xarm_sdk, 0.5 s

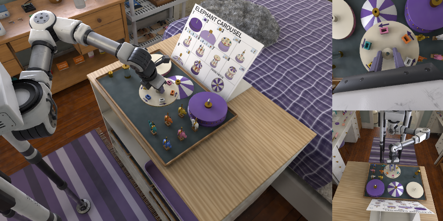R 694 61 128, 37 11 -92, 27 -96 0, 29. Base. Camera 364 -550 858, 32 53 -79, 86 -51 0
arm.set_servo_cartesian([693.5, 61.4, 127.8, -179.7, -22.5, 15.8])
arm.set_gripper_position(226)
base.move(0.0, 0.0, 0.0)

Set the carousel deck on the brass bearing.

arm.set_servo_cartesian([787.8, -13.6, 137.5, -179.9, -22.7, -1.3])
arm.set_gripper_position(152)
base.move(0.1, 0.2, 0.0)
